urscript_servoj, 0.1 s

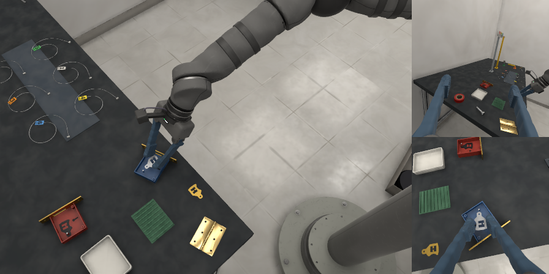R joints 87 10 -118 51 -78 40 -20, 757 -16 41, 38 37 -85, 71 -71 1, 25. L joints 36 99 -68 137 119 42 119, 506 362 273, 97 -24 -7, -24 -97 -1, 124. Camera 582 325 799, 6 -48 -87, -99 -12 0
servoj([1.5161, 0.1687, -2.0669, 0.8894, -1.3625, 0.6971, -0.3573]) # right
rq_move(204) # right
servoj([0.6355, 1.7236, -1.1782, 2.3935, 2.0688, 0.7348, 2.0697]) # left
rq_move(0) # left

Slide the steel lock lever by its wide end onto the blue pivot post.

servoj([1.5028, 0.1567, -2.0542, 0.8594, -1.3544, 0.6981, -0.3791]) # right
rq_move(215) # right
